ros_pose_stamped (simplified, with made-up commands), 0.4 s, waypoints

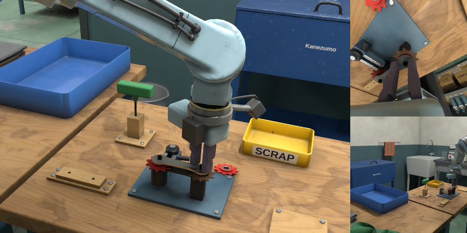R 519 -320 885, 0 0 -100, -50 -87 0, 17. Camera -14 -439 1272, 83 27 -48, 33 -94 4
pose: {position: {x: 0.5193, y: -0.3199, z: 0.8851}, orientation: {x: -0.966, y: 0.257, z: 0.000, w: 0.002}}
gripper: {position: 0.0170}

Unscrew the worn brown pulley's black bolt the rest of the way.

pose: {position: {x: 0.5201, y: -0.3184, z: 0.8850}, orientation: {x: -0.967, y: 0.255, z: -0.001, w: 0.001}}
gripper: {position: 0.0000}
